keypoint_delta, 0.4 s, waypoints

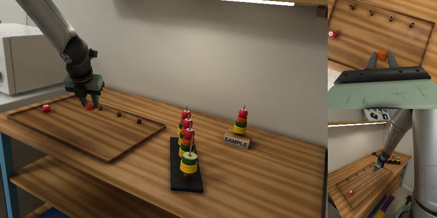R -218 339 878, 7 86 50, 99 0 -14, 30. Base. Camera 454, 3 36 93, 100 -8 0

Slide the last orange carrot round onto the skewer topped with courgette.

R608466409570501490508500485 B500500500
